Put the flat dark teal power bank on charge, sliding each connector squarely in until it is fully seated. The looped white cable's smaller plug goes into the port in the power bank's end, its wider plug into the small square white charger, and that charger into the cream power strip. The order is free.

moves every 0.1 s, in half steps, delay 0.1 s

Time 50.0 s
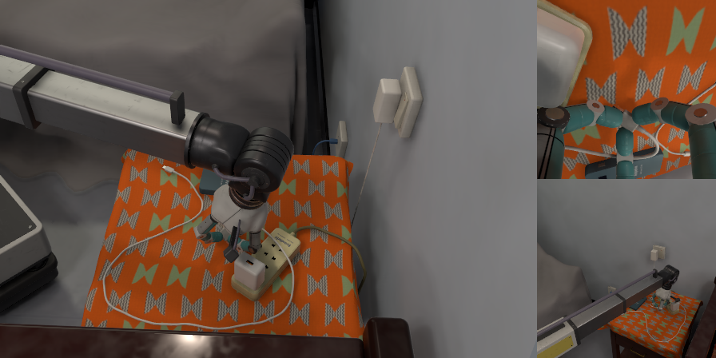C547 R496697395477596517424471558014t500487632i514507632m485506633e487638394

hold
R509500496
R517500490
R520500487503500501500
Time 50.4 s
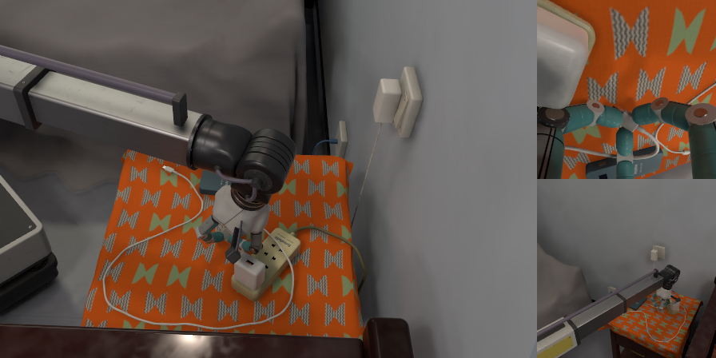C547 R497697395477596517424471558014t500487632i514507632m485506633e487638394

R518500486
R518500486
R518498487
R520500487501498502500
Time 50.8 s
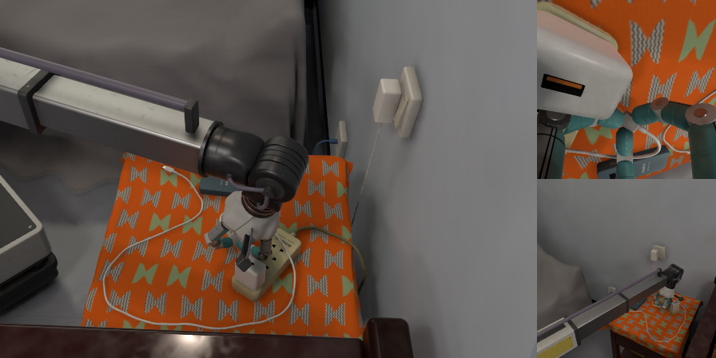C547 R501697392476595518424470557013t500489631i514507632m485506633e492639391

R518500487m511497494
R511500491t500502499
Ri489497494
hold
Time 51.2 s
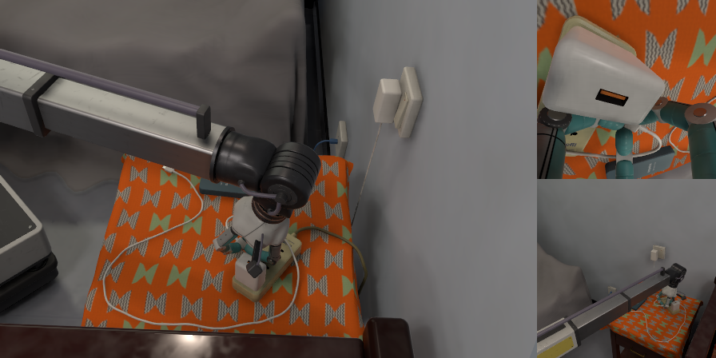C547 R504697390475595519424469557012t500489630i514506632m486505633e496639388

hold
R500498500m511498493
R500494500
R500492500
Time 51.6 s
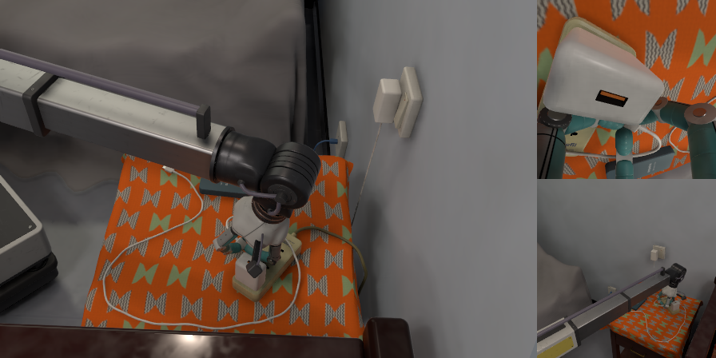C547 R504697390475595519424469557012t500489631i514506633m486505633e496639388

hold
R500498500
hold
Ri489498493
Rt500501500m512499493
R492500506497504499500
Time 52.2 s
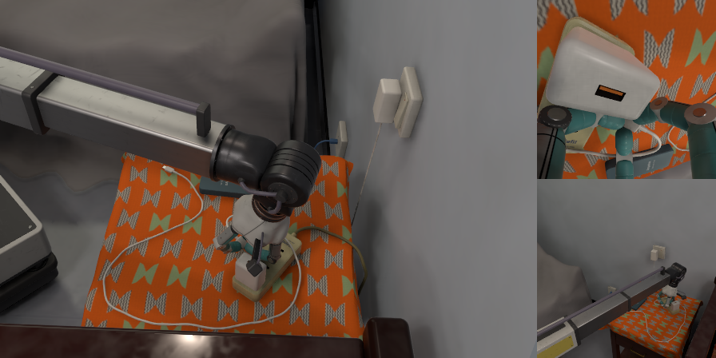C547 R504696390475595519424469557012t500489631i514506633m486505633e496638388

R466506522490512492500
R448510534481518487500i488498493
R457510526474520485500
R478508510470518487500
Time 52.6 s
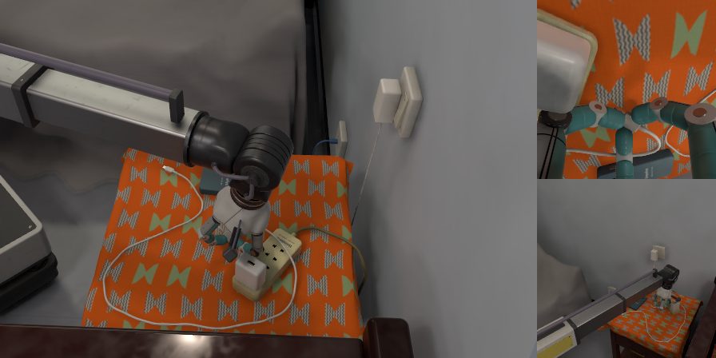C547 R497698394483598512428479566012t500489631i514506633m486505633e486638395

R488504499468516488500
R492500497467514486500
R492496497467512484500
R492492497468512483500t500500501
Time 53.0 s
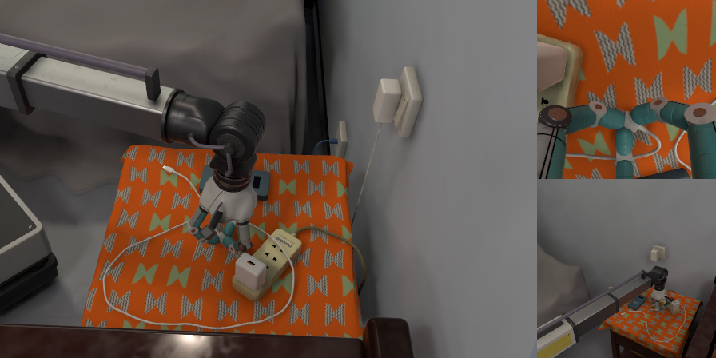C547 R495699394493599490435503576012t500489631i514506633m486505633e477638407

R493488499469512481500
R495484498469510481500
R495478498469508479500
R496474502470508476500t500502497i490497494m510497494
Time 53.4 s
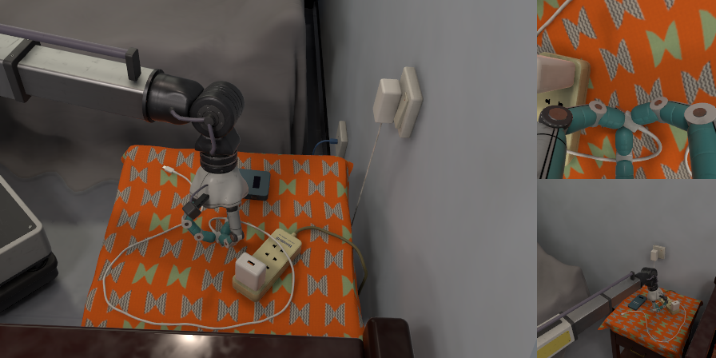C547 R494696393504595468443528578012t500489632i514506633m486505633e468638418

R495470504471506476500
R496468506473504475500
R498464510474502472500t500502499
R497458512474502472500
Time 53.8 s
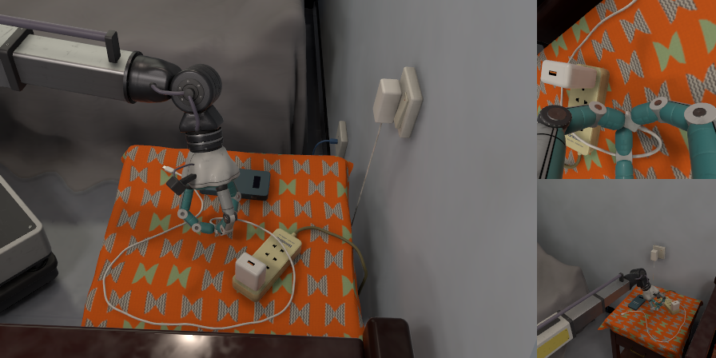C547 R493690393519584450454553571012t500489630i514506633m486505633e459638428

R498454514476500471500
R498458516480498474500
R498474510488498483500
hold
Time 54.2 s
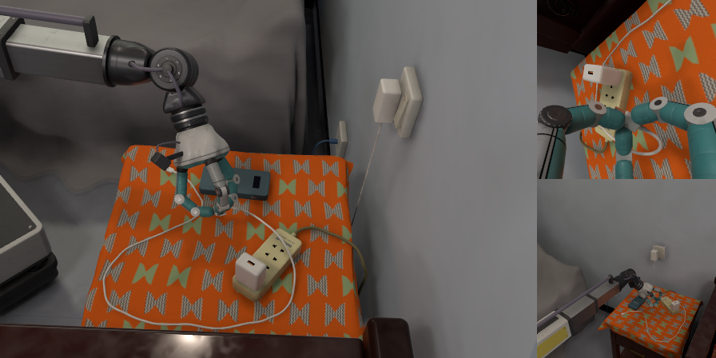C547 R493681396534571438466571562012t500489631i514506633m486505633e449637438

hold
hold
R500504500
R500514500t500501499e501514502
R500530500e500530500
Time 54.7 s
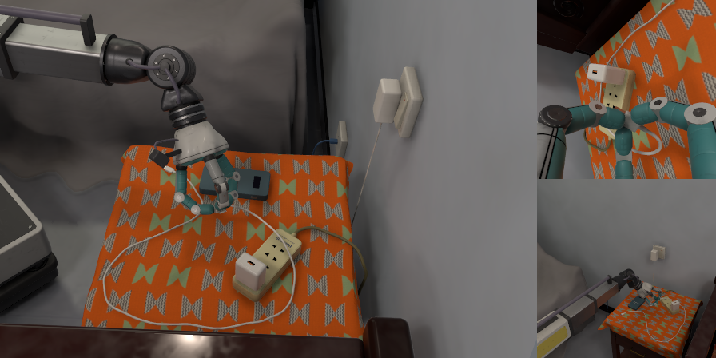C547 R493680396535570437467572561012t500489631i514506633m486505633e447638439

R500544500e502540499
R500554500e503546497
R500558500m511498494e503546497
R500554500e501546497
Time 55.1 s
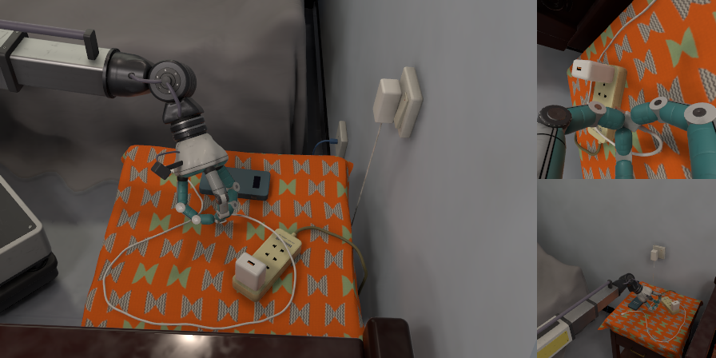C547 R493689396535570438466571561012t500489631i514505633m486505633e447645439

R500544500e499546503
R500528500e497534503
hold
hold
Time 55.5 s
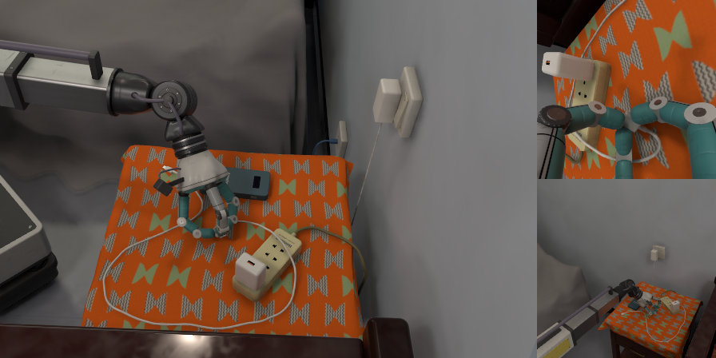C547 R494698396535570437467572561012t500489631i514505633m486505633e447655439

Rt500501500
hold
Ri489497493m511498493
hold
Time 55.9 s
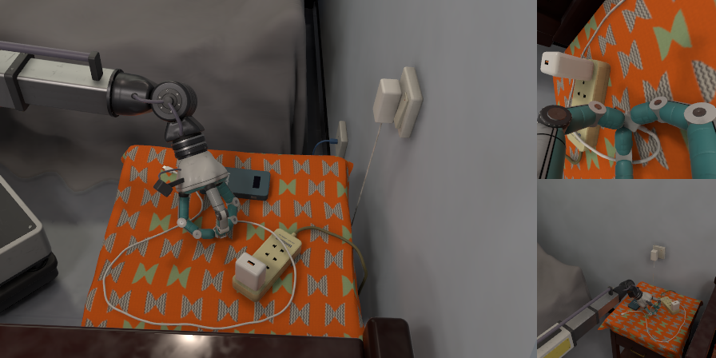C547 R494697396535570437467572561012t500489631i514505633m486505633e447655439

hold
R500502500
R500506500e500506500
R500508500e500510500
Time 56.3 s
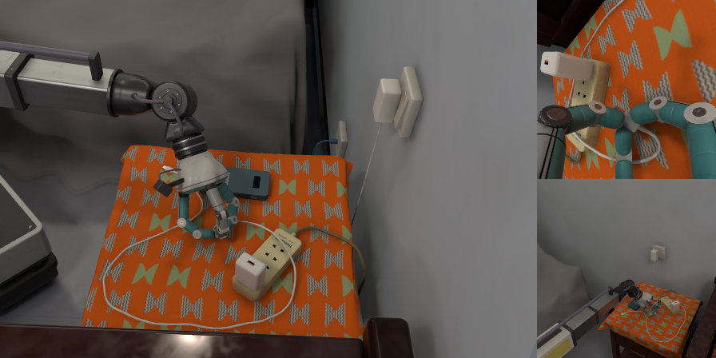C547 R494697396535570437467572561012t500489631i514505632m486505633e447655439

R500510500e500510500
R498508501e500510500
R500510500i489498494e500510500
R500508500e500510500
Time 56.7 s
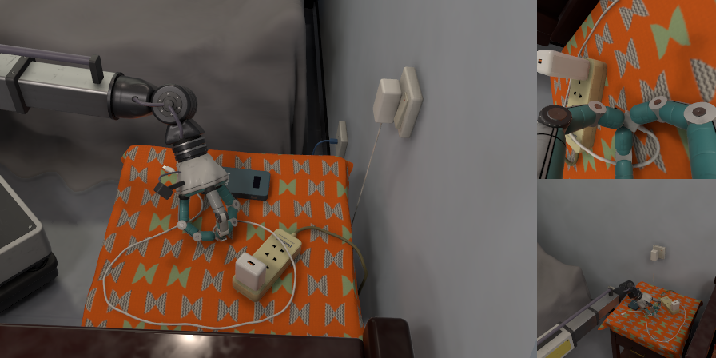C547 R493699396535570437467572561012t500489631i515505632m486505632e447657439

R500508500m510498494e500508500
R500506500e500508500
R500506500e500506500
R500504500t500502498e500506500
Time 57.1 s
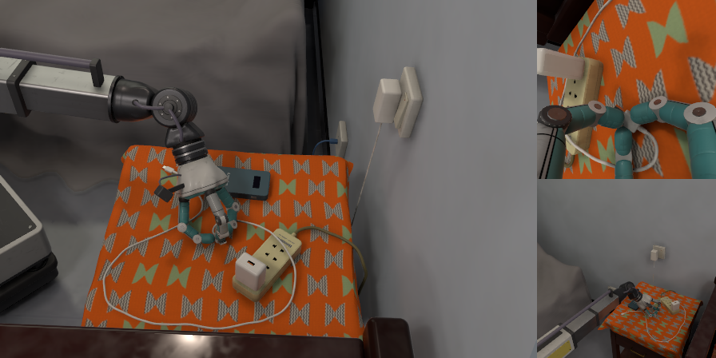C547 R493701396535570437467572561012t500489632i514505632m486504632e447658439

hold
Rt500502498i490498494
Rt500501499
hold
